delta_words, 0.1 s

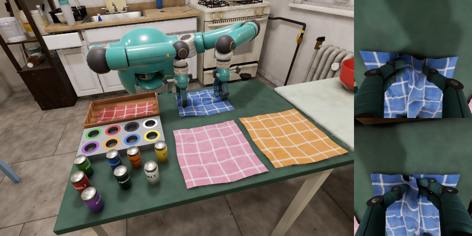R -3 463 708, 0 100 -3, -18 3 98, 21, tips 0 -20 145, 12 18 146, -12 18 146. L 178 462 744, 1 100 -3, 19 -3 -98, 34, tips 0 26 145, 12 -24 146, -12 -24 146. Base. Camera 480, -4 61 79, 100 6 0

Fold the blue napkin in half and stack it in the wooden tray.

R right 1 down 2 near 2 tipaway 0 close 9t500505500i500496500m500496500 L down 2 near 2 close 10t500495500i500505500m500505500 B500500500
